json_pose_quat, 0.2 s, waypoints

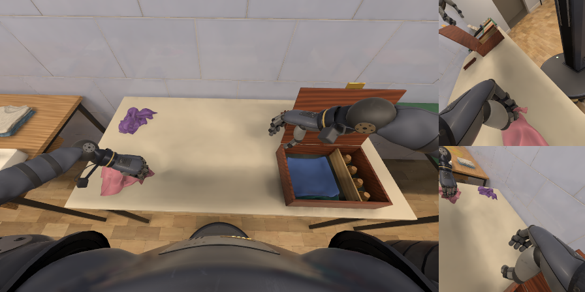R 413 -197 295, -2 19 -98, 81 58 9, 45, tips 15 17 124, 21 77 125, 4 77 125, -13 78 122, -28 79 109. L 367 333 76, 0 -1 -100, 1 100 -1, 0, tips 13 -35 124, 19 -50 125, 2 -48 125, -12 -47 122, -28 -49 109. Base. Head 0 57. Camera 120 0 707, 54 0 -84, 0 -100 0
{"right": {"position": [0.413, -0.197, 0.295], "rotation": [0.053, -0.453, -0.886, -0.077], "gripper": 0.045, "thumb": [0.015, 0.017, 0.124], "index": [0.021, 0.077, 0.125], "middle": [0.004, 0.077, 0.125], "ring": [-0.013, 0.078, 0.122], "little": [-0.028, 0.079, 0.109]}, "left": {"position": [0.367, 0.333, 0.076], "rotation": [0.001, 0.007, 1.000, -0.004], "gripper": 0.000, "thumb": [0.013, -0.035, 0.124], "index": [0.019, -0.050, 0.125], "middle": [0.002, -0.048, 0.125], "ring": [-0.012, -0.047, 0.122], "little": [-0.028, -0.049, 0.109]}, "base": [0.000, 0.000, 0.000], "head": [-0.001, 0.999]}

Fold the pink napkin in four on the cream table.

{"right": {"position": [0.418, -0.189, 0.287], "rotation": [0.071, -0.480, -0.867, -0.110], "ring": [-0.013, 0.077, 0.122]}, "left": {"position": [0.376, 0.324, 0.106], "rotation": [0.005, -0.013, 1.000, -0.012], "thumb": [0.018, -0.064, 0.112], "index": [0.019, -0.034, 0.118], "middle": [0.005, -0.039, 0.120]}}
